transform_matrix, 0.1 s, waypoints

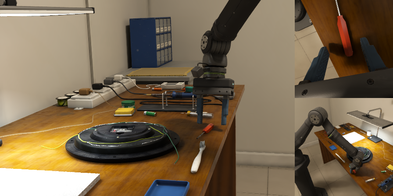R 578 46 28, -16 20 -97, 80 60 0, 60. Camera -368 753 326, 87 -46 -19, -48 -88 -5
matrix: -0.582 0.798 -0.157 0.578 0.772 0.603 0.200 0.046 0.254 -0.004 -0.967 0.028; gripper: 0.060

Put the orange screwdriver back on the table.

matrix: -0.590 0.807 0.013 0.567 0.798 0.581 0.160 0.044 0.121 0.105 -0.987 0.096
